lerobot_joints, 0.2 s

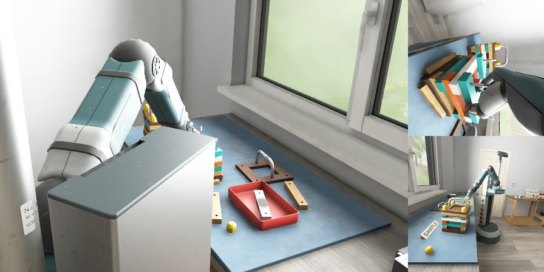R joints 77 54 82 -10 -53, 205 -726 124, -38 -53 -76, 79 -61 3, 13, tips 16 27 124, 16 64 125, 6 45 63. Torso joints 663. Base. Camera -381 402 714, 41 -83 -38, -89 -46 3
{"j1.pos": 77.3, "j2.pos": 53.8, "j3.pos": 81.9, "j4.pos": -9.6, "j5.pos": -53.4, "grip.pos": 13, "thumb_x.pos": 15.8, "thumb_y.pos": 27.0, "thumb_z.pos": 124.1, "index_x.pos": 16.0, "index_y.pos": 64.4, "index_z.pos": 125.3, "middle_x.pos": 6.4, "middle_y.pos": 45.5, "middle_z.pos": 62.7, "t1.pos": 662.7, "forward.pos": 0.0, "left.pos": 0.0, "turn_left.pos": 0.0}

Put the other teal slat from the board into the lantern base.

{"j1.pos": 77.3, "j2.pos": 53.8, "j3.pos": 81.9, "j4.pos": -9.5, "j5.pos": -53.4, "grip.pos": 0, "thumb_x.pos": 16.3, "thumb_y.pos": 35.0, "thumb_z.pos": 122.1, "index_x.pos": 16.5, "index_y.pos": 56.9, "index_z.pos": 123.3, "middle_x.pos": 6.4, "middle_y.pos": 45.5, "middle_z.pos": 62.7, "t1.pos": 662.7, "forward.pos": 0.0, "left.pos": 0.0, "turn_left.pos": 0.0}
